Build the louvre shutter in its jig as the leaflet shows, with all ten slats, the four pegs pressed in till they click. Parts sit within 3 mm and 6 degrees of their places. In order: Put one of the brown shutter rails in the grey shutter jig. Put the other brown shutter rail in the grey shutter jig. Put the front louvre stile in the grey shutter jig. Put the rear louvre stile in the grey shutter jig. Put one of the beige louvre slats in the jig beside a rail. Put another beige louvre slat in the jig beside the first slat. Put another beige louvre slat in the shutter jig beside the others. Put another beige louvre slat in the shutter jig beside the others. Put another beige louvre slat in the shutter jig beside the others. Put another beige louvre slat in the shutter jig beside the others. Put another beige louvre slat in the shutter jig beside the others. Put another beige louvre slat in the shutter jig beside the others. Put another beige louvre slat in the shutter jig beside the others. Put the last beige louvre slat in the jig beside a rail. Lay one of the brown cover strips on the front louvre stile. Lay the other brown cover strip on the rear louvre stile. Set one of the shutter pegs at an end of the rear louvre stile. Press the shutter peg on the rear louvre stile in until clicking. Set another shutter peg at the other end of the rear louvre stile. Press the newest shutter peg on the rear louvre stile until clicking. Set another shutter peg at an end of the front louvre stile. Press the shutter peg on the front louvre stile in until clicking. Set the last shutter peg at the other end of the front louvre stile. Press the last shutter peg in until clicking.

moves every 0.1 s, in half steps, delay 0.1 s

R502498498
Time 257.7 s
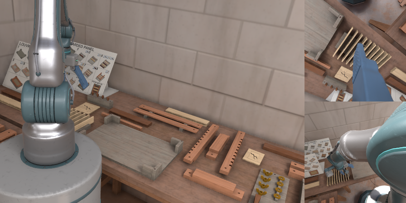C524 R415630539500600501402500518090e427501470

E493490
E476465
E453431
E431399
E418381
E419381
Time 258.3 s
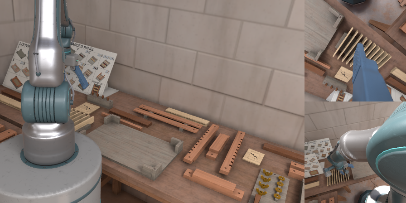C524 R415630539500600500402500518090e427501470

E432401
E456435
hold
hold
hold
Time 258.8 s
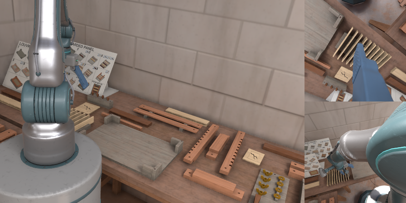C524 R415630539500600500402500518090e427501470

hold
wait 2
E501501
E511513
E532537
E559570
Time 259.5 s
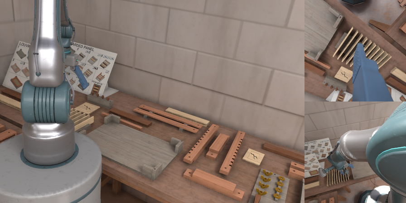C524 R415630539500600500402500518090e427501470

E588603
E611630
E628649
E636658
E635657
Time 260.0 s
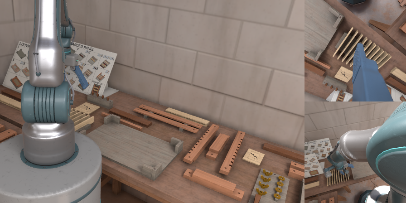C524 R415630539500600500402500518090e427501470

E624644
E604621
E577590
E546555
hold
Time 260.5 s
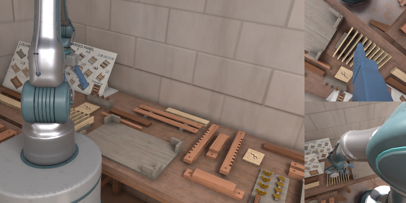C524 R415630539500600501402500518090e427501470

hold
hold
hold
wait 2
E499497
E487481
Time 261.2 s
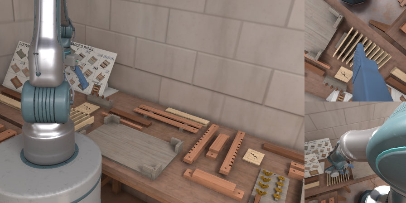C524 R415630539500600500402500518090e427501470

E466451
E443419
E429399
E429399
E444421
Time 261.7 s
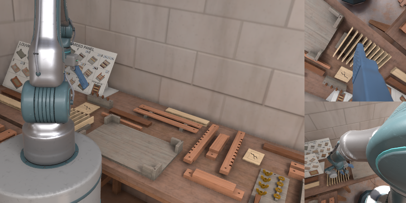C524 R415630539500600500402500518090e427501470

hold
hold
hold
hold
hold
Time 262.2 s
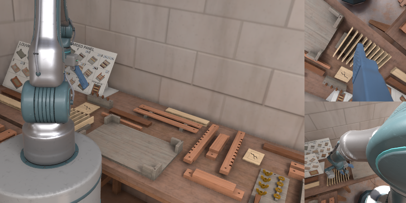C524 R415630539500600500402500518090e427501470

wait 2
R526494485500494500462
R552492474500488500500
R581490462500484500500
R595490456500480500500
R603488452500478500500
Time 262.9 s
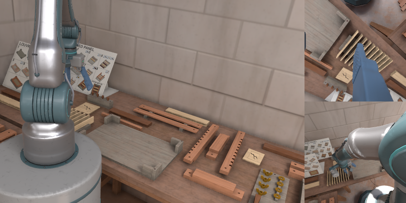C524 R427629533499600501400499509058e432498463

R605488452500476498500
R605488451500476498500
R603490451498478498500
R605488452498478498500
R605488452498476498500
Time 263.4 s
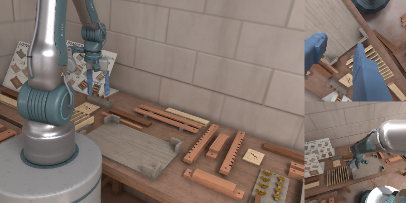C524 R451626523498600501400498491052e437497455

R604488450500476498500
R603490450501478496500
R603490452499478496500
R604488453499478498500
R605488453499476497500
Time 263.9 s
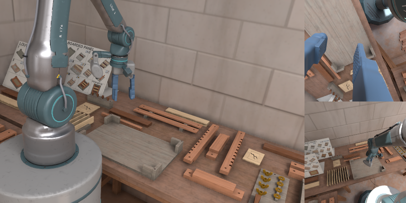C524 R480624509498600501405499468052e443496450

R603490450499476497500
R604490452497478497500
R604488451497478497500
R603488452499476497500
R603490452499476497500
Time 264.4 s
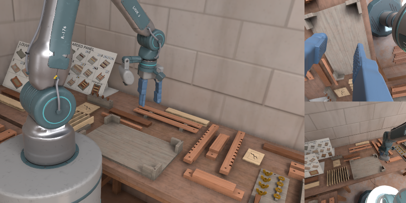C524 R507621498498600501414499449052e452498451

R601490452499478497500
R603488452498478496500
R603488452498476496500
R603490452498476499500
R602490451499478499500
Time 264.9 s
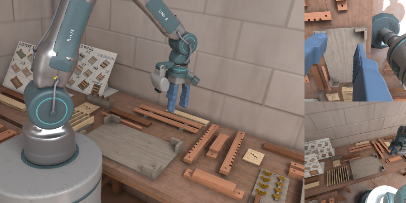C524 R534619486499600501427500432052e466502451

R602490451500478497500
R601488452500476497500
R602488452499476499500
R599490454497478497500
R592492457500480497500
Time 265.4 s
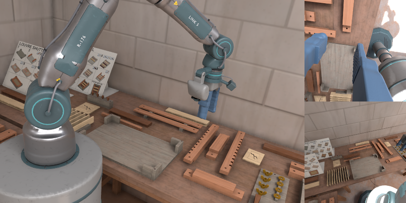C524 R561617474499600500442499418052e483509450

R573490465501484497500
R550492474499488498500
R522494487
R506498494
R499498498
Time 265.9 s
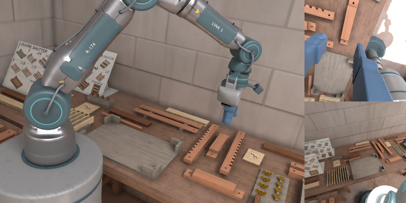C524 R576615467499600500452499412052e491514448

hold
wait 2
R496496497
R494494497
hold
hold
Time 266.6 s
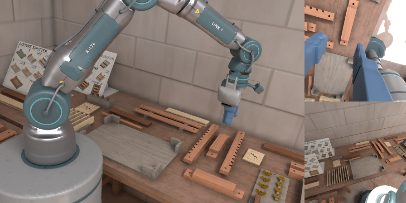C524 R575615467500600500451500413052e490513448

hold
R499498498
R499502498
R497510499e503516501
R497520499e503528501
R496530497e502538499
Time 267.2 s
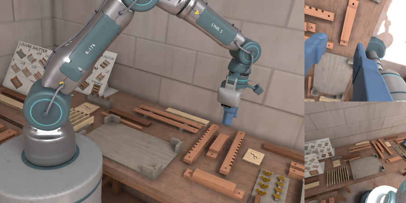C524 R575618467500600500451500413052e491516448

R496538497e503542501
R496548497e504546500
R497552499e507548501
R499546498e505546502
R497538499e503544501
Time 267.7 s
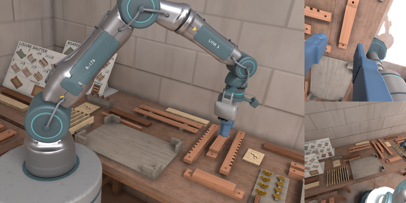C524 R575631467499600500451500413052e491527449

R496536497e502544499
R496540497e503546501
R499542498e504546500
R499540498e504544500
R497536499e503542501
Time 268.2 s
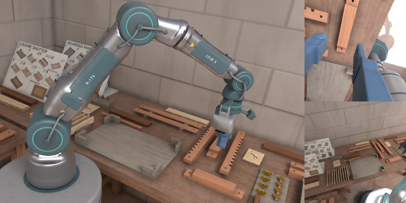C524 R576642467500600500451500413052e491538449

R496536497e502542499
R497536499e502544499
R497540499e503546501
R497538499e503546501
R496540497e503546501
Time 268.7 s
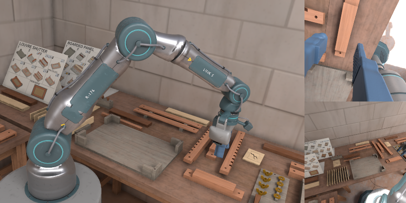C524 R575652467500600500451500413052e491549449

R498540497e503546501
R499542498e504546500
R499540498e503544501
R497538499e503544501
R497538499e502544499
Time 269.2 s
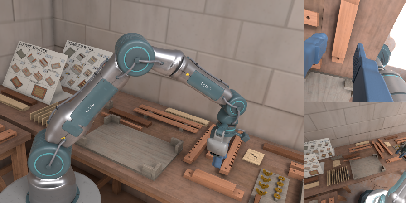C524 R575663467500600500451500413052e491560448

R497538499e503544501
R497538499e503544501
R497540499e503544501
R499538498e502544499
R499530498e500542500
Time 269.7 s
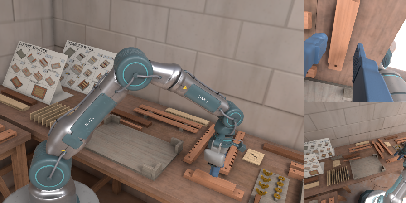C524 R575674467500600500451500413052e491571449

R498520497e499536498
R496510497e500522500
hold
hold
hold
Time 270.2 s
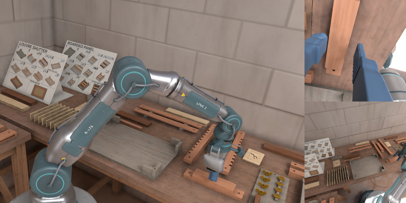C524 R575677467500600500451500413052e490576448

hold
hold
R503514510502500499500
R507528521
R505530518
R501520506
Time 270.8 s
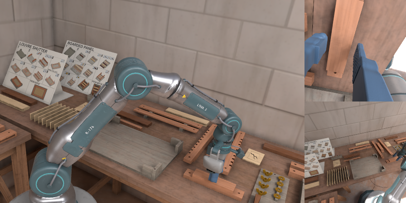C524 R577681470500600500451500413052e493578450

R497522499
R497528499
R498528501
R499520503
R498510501
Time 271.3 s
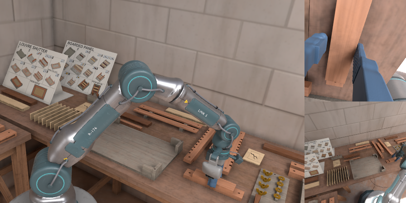C524 R577688470500600500451500413052e495579450

hold
R499500498502500499481
hold
hold
hold
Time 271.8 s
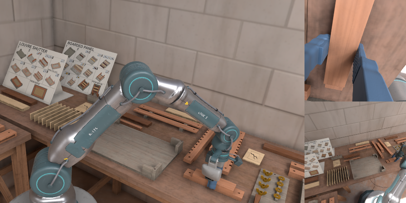C524 R577689471500600501451501413044e496580451

hold
hold
R497470499
R497440499
R494408501499500498500
R487398505499504498500
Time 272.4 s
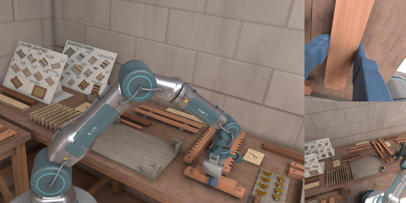C524 R577684471500600501451501413044e494578450

R462410521500514500500
R435434539500524500500
R416464554498528501500
R407484559498532501500
R405496560500534500500
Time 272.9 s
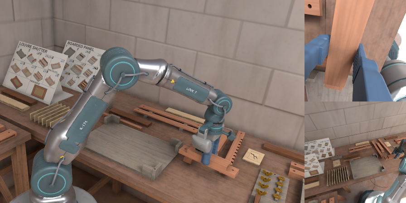C524 R563665480501600499437500422044e476568452

R405496558500534500500
R405496560501532501500
R404496562501532501500
R405496562500534500500
R404496560500534500500
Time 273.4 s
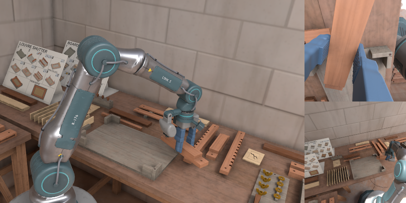C524 R541665494501600499418500442044e464563453

R404496561502534501500
R405496560502532501500
R404496562499532502500
R405496562499534502500
R405496562502534501500
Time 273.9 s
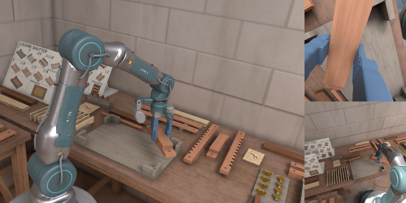C524 R513665511501600497404500473044e451560454

R405496561502534500500
R403496562502534500500
R404498563500532502500
R404498563500532502500
R404496562502534500500
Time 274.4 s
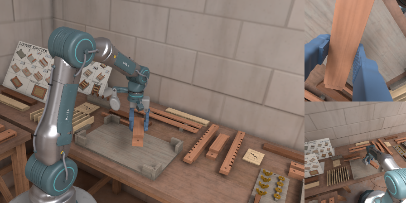C524 R491665526500600497400500500044e446560456

R404496562502534500500
R403496563500534502500
R404498563500532502500
R406498561500532500500
R408502559502532499500
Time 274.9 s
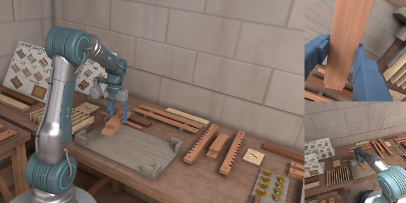C524 R464665543499600496406501533044e441561464

R416506556501530502500
R442520537501520502500
R472530519501510502500
R491524505
R498508501
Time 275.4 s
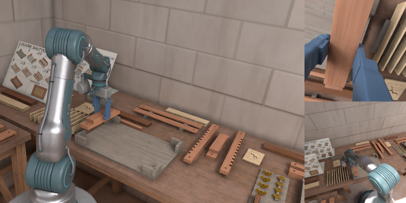C524 R449670553498600496414501550044e438564472

hold
hold
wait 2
R503496498
hold
hold
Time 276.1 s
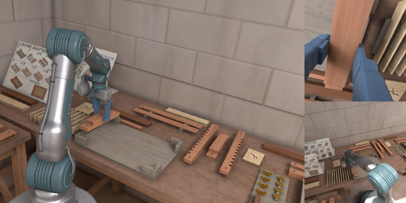C524 R450671553498600496413500550044e439564472

hold
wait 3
R497512499502500499500
R494526501
R496528500502500499500
R500518500
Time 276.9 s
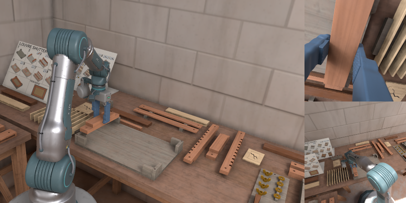C524 R449675554499600497413500550044e438564474

R502510499
R501506502502500499500
R501506502503500498500
R500508500503500498500
R500516500503500498500
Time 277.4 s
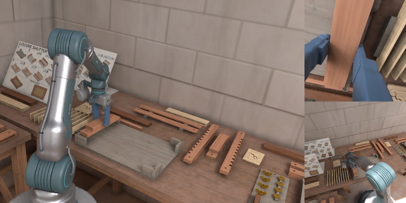C524 R449678554500600500413500550044e439565475

R500524500
R498528501502500499500
R497526499503500498500
R497520499
R498512501
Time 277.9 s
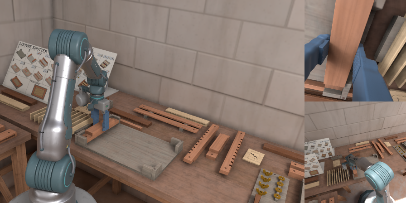C524 R449685554501600502413500550044e438566477

R498506501
R498504501500500500500
hold
hold
hold
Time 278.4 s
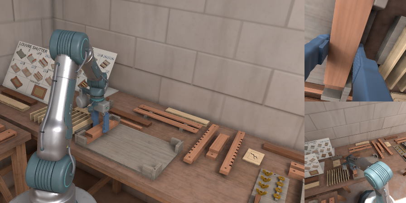C524 R449687554501600501413500550044e439566478

R499496498
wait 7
R499498498500500500510
R499498498500500500509
hold
hold
hold
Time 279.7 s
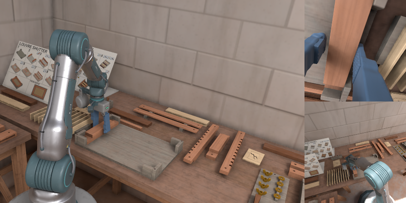C524 R449687554501600501413500550053e439566478

hold
R497482499
R495464503
R496438500
R497422499
R498424497
R499442498
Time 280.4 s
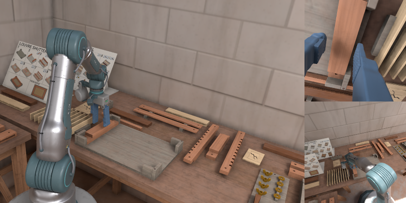C524 R448673555501600502413500550053e437563471

R501468497
hold
hold
R500498500
B500499500
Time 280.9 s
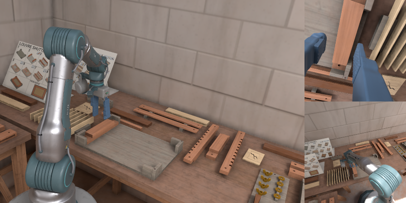C524 R448668555501600501413500550053e437563469

B500491500
B500476500
B500460500
R507498496 B499450500
B499448500
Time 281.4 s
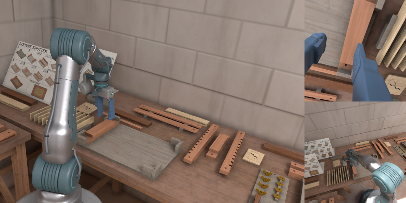C524 R459668553501600501413500550053e451563466

B499455500
B500468500
B500485500
hold
hold
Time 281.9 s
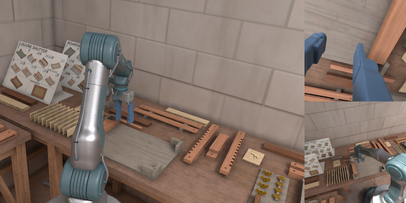C524 R476668549500600501413499550053e465563464

hold
hold
hold
hold
R526498497
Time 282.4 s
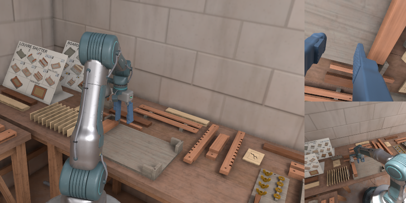C524 R475668549501600501413500550053e465563464

R556498498
R586498497
R600498498
R608496496
R610496495
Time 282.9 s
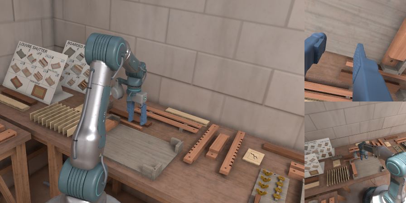C524 R496668549500600501413499550053e472564466

R610498495
R611498496
R609498497499500498500
R609498497
R609498497
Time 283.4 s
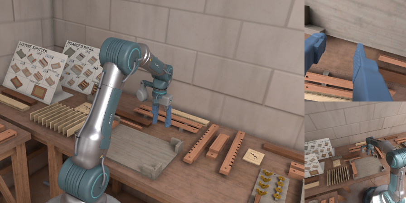C524 R522668549500600501413499550053e481567470

R609498497
R608498496
R608498496500500500500
R609498497
R609498497499502498500
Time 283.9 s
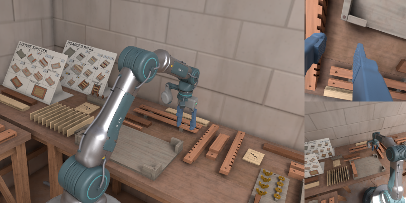C524 R554668549499600501413499550053e498576477

R606498497
R606498496
R607498498
R605502497
R593520497
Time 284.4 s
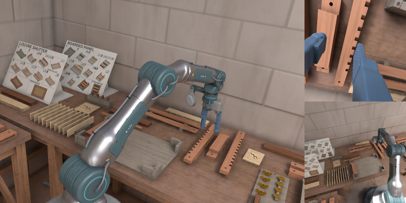C524 R583668549499600500414499550053e516591483

R577538497
R546548499
R518542499
R499524498
hold
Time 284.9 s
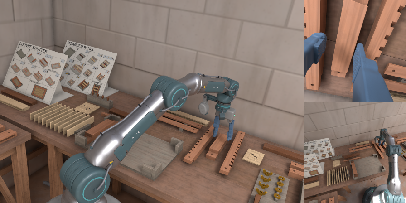C524 R594678548500600500414500550053e524601486

R497498499500500500500
hold
R499498498
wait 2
R496496498
R494494497
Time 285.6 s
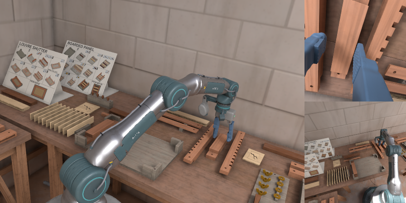C524 R594678548500600500414500550053e524601486

hold
hold
R499498498
hold
R498504501
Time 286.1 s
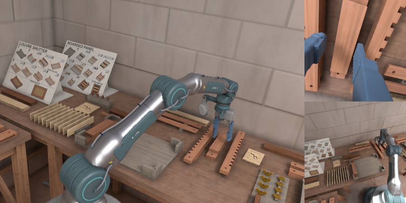C524 R594678548500600500414500550053e524601486

R497516506502500499500
R498522508
R498518504502498499500
R497516499
R496524498
